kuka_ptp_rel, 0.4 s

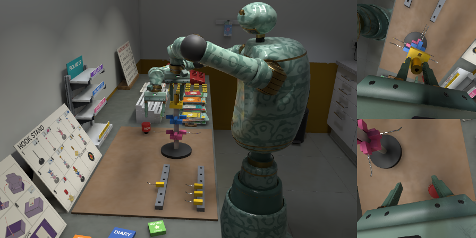R joints 81 35 -87 80 -103 76 -72, 540 -123 933, 0 43 -90, 100 1 0, 77. L joints 121 17 -108 104 137 -91 30, 416 37 1085, 2 2 -100, 98 20 2, 33. Torso joints 357. Base. Camera 327 1412 1549, 5 -92 -38, -100 -6 0

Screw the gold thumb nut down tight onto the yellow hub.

L: PTP_REL {A1 7.61, A2 -2.98, A3 -8.98, A4 -0.38, A5 4.52, A6 9.91, A7 36.69}
